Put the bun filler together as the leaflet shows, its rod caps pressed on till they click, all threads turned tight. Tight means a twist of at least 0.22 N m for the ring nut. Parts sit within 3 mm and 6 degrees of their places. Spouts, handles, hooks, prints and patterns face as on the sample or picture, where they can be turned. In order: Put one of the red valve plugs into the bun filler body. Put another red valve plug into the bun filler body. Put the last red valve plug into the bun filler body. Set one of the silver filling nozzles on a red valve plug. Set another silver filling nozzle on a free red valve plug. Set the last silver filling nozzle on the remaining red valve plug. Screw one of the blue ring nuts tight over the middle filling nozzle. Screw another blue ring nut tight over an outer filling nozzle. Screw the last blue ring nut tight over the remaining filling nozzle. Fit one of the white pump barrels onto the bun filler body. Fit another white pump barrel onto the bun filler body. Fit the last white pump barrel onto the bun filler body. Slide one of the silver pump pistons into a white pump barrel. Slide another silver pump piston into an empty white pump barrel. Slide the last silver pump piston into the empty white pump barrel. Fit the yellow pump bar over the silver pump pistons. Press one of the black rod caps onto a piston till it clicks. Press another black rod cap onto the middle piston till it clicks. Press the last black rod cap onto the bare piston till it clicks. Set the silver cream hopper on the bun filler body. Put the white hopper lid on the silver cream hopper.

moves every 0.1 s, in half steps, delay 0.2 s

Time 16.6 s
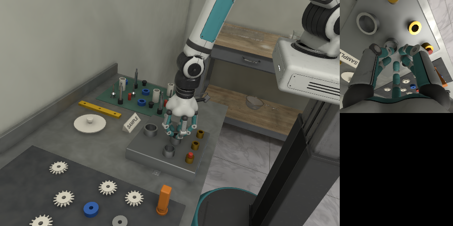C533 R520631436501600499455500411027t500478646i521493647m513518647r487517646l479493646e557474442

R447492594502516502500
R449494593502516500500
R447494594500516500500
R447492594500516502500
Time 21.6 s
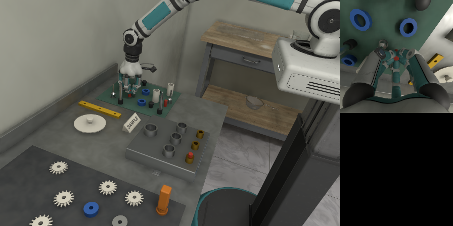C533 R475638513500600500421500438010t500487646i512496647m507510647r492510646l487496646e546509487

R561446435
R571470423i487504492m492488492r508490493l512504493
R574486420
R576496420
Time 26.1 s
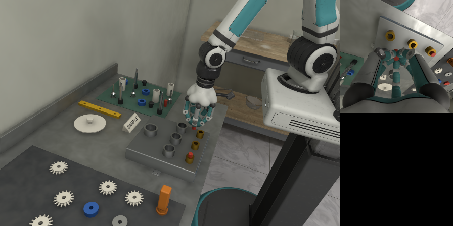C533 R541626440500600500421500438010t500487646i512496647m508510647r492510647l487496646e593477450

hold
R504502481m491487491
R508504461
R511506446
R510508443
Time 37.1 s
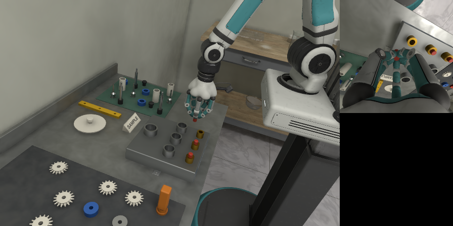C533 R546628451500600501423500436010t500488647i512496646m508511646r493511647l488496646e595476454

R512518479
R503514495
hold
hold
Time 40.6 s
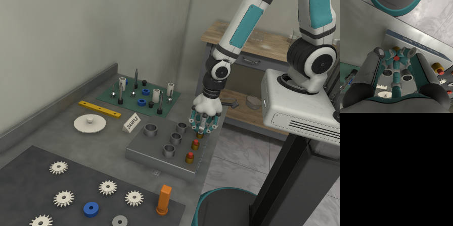C533 R549637444500600500423500436017t500484646i515495646m510513646r491513646l485495646e586480450

hold
R501486504t500501500
R500470508t500502500m500499500r500499500l501500500
R491468535i498500500m499498500r501498500
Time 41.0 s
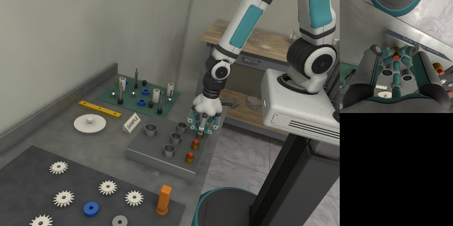C533 R549637444500600500423500436025t500480647i519494647m512517647r488517647l481494647e587479451

R480480568t500501500
R469492591
R464498598
R465498600
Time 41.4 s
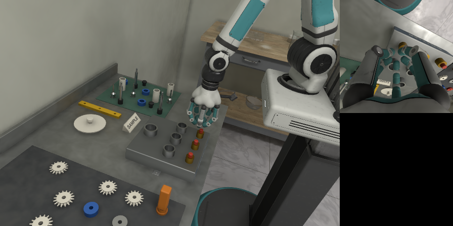C533 R546632454500600500423500436021t500481647i518494647m511515647r489515647l482494647e590478457

R467496600
R465496602
R465496602
R465496602
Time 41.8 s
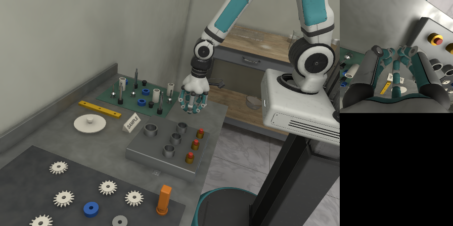C533 R537631478500600499423500436021t500481647i517494647m511515647r489515647l482494647e586480467

R467496600
R467496600
R465496600
R468498595
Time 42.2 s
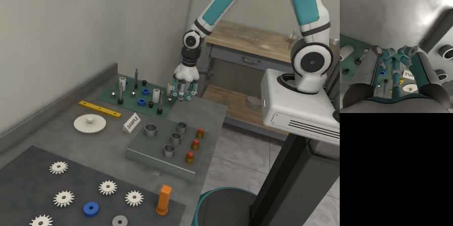C533 R529631500500600499423500436021t500481647i517494647m511515647r489515647l482494647e582485477

R470498588
R478502566
R488510539
R496510517
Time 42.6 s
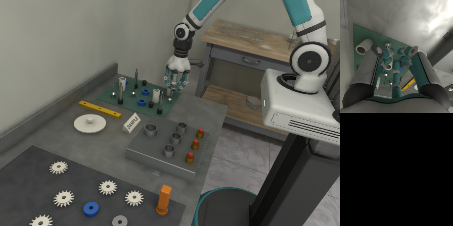C533 R523631517500600500423500436021t500481647i517494647m511515647r489515647l482494647e579490485

hold
hold
hold
hold
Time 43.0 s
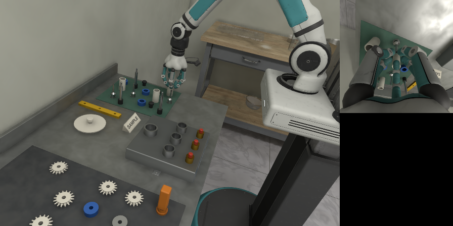C533 R522632520500600500423500436021t500481647i517494647m511515647r489515647l482494647e578491487

hold
R502498498
hold
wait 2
R502514500
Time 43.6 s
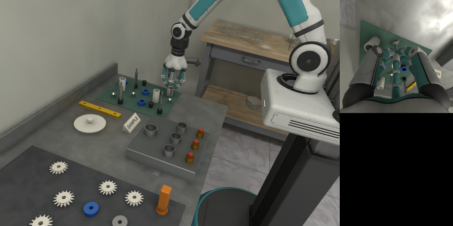C533 R521632520500600500423500436021t500481647i517494647m511515647r489515647l482494647e578491487

R502530500
R502540500
R500542502
R502534502
R502522500
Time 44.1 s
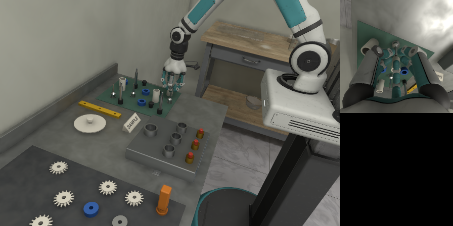C533 R521640520500600500423500436021t500481647i517494647m511515647r489515647l482494647e573496489

R504510499
hold
hold
Rt500502500i498501500m499498500r501498500l502501500
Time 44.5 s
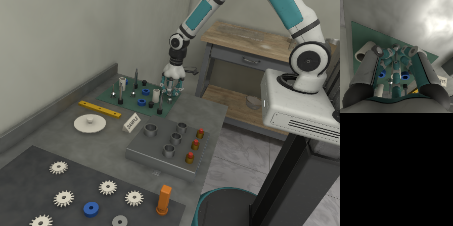C533 R522644520500600500423500436021t500481647i517494647m511515647r489515647l482494647e572498490

Rt500506500i495502500m497496500r503495500l505502500
Rm497496500
Rt500506500i495502500m496495500r504495500l505502500
Rt500506500i494502500m496495500r504495500l505502500
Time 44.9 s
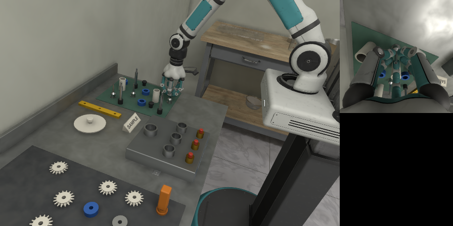C533 R522644520500600500423500436013t500486647i514495647m509512647r491511647l485495647e572498490

Rt500506500i494502500m496495500r504495500l505502500
Rt500507499i493502499m495494501r505493501l506502499
Rt500501498i491503500m495493500r502497499l508502500
Rt500501498i492502500m497495499r501498497l509502501
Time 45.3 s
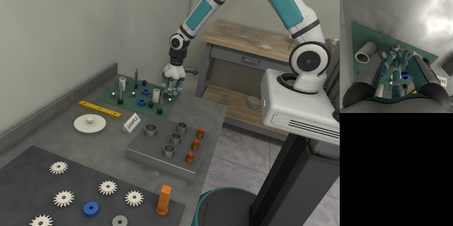C533 R522644520500600500423500436005t500490649i511497649m506509650r494509651l490497648e572498490

Rt500509496i491502494m494491493r507490493l507502495
Rt500514494i486505489m491487490r510486491l514505488
Rt500513494l515505487
Rt500511494i487504490r509487492l514504489
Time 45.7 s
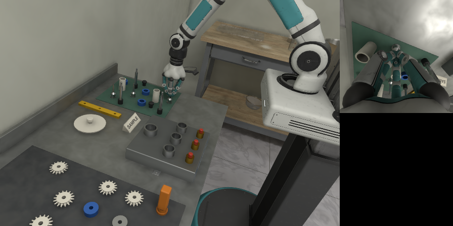C533 R522644520500600500423500436002t500491648i509498649m505507649r495508649l490497648e572498490

Ri487503491l513503491
hold
hold
R502478500
R501454496
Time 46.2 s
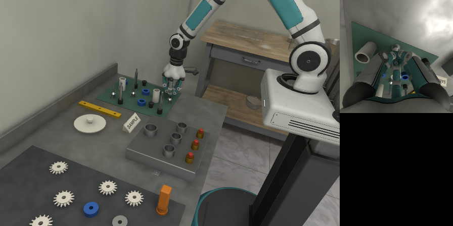C533 R522643520500600500423500436002t500491648i509498648m505507649r495508649l490497647e572498490

R505432474i488504493r508486492
R509426449500502500500
R513440419
R515462400t500512493i487504492m491487490r509485490l514503491
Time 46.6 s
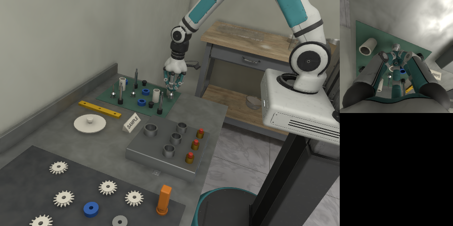C533 R522631515500600500423500437002t500491648i509498648m505507649r495508650l490497647e579489483

R515478392t500513493i486504491m490485489r510484489l515503491
R517486390t500514492i484505490m489484488r510483488l517503490
R517488390t500515491i484505489l517504489
R517486390r511482488
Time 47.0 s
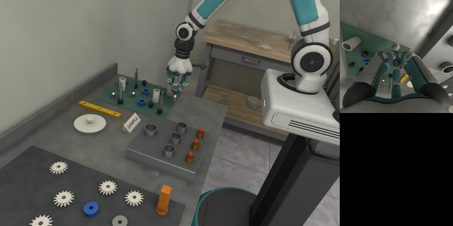C533 R525626492500600501422500437002t500490648i509498648m505507649r495507649l490497647e584482471

R517486390498502500500i484505490
R518486389
R517486390
R517486390
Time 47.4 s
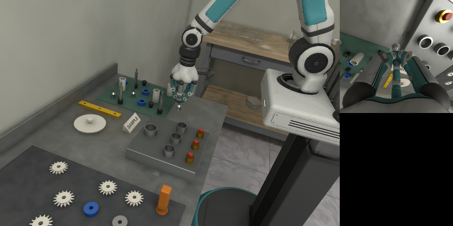C533 R529623465500600501422500438002t500491648i509498648m505507649r495507650l490497647e589478461

R517488390
R517486390
R517486390
R517486390498502500500
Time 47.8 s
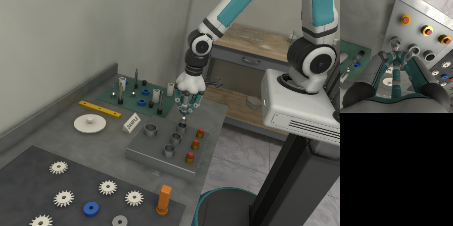C533 R532620441500600501422500438002t500491648i509498648m505507649r495507650l490497647e593477452

R517486390
R515488392i485504490r510481486l517503489
R513496403
R511508422
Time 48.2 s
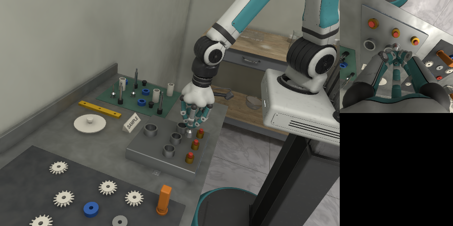C533 R535618417499600501421500439002t500491648i509498648m505507649r495507649l490497647e596477444

R506520454
R502526483
R500518500
hold
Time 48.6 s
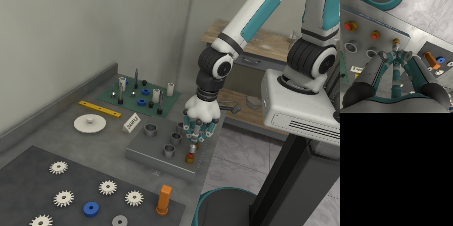C533 R537622408500600501421500438002t500491648i509498647m505507649r495507649l491497647e593479438

R502498502
hold
hold
R502502502499500504500i486504491m488484487r510481487l517503489
R505504503498500509500
